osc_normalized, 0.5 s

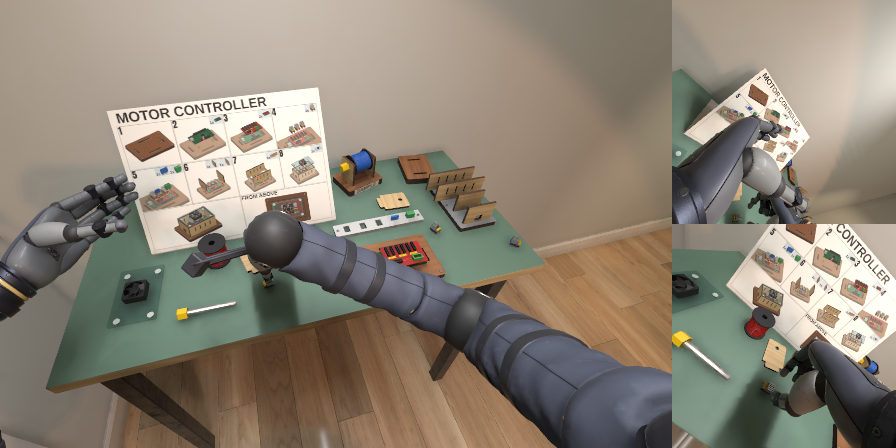R 517 27 63, 3 1 -100, 99 16 4, 13, tips 15 27 125, 15 67 125, 6 44 75, -10 40 66, -21 39 60. L 520 194 262, 22 -97 13, -97 -21 11, 96, tips 15 12 123, 21 -106 124, 4 -106 125, -13 -107 122, -28 -104 102. Base. Head -14 46. Camera 129 -18 558, 68 -16 -71, -23 -97 0

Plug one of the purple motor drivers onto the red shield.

[0.002, 0.003, -0.054, 0.000, 0.000, 0.000, 0.73, 0.000, 0.000, 0.000, 0.000, 0.000, 0.000, 0.000, 0.000, 0.000, 0.000, 0.000, 0.000, 0.000, 0.000, 0.000, 0.000, 0.000, 0.000, 0.000, 0.000, 0.000, -1.00, 0.000, 0.000, 0.000, 0.000, 0.000, 0.000, 0.000, 0.000, 0.000, 0.000, 0.000, 0.000, 0.000, 0.000, 0.000, 0.000, 0.000, 0.000, 0.000, 0.000]
